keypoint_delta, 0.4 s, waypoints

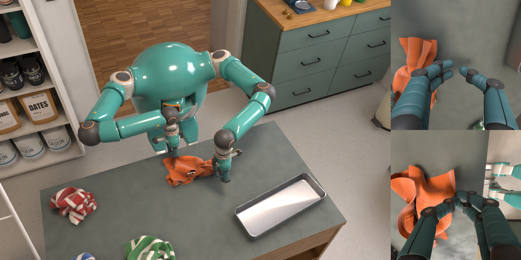R -99 1203 896, 3 100 -8, -33 9 94, 0, tips 0 1 144, 12 9 145, -12 3 147. L 94 1166 767, 0 100 1, 39 1 -92, 10, tips 0 15 143, 12 -12 146, -12 -12 146. Base. Camera 2101, -1 76 66, 100 1 0

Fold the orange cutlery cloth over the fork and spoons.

R500500500t500514492i500494497m500485493 L510484519513501467489500531t500517502i500483501m500482501 B500500500
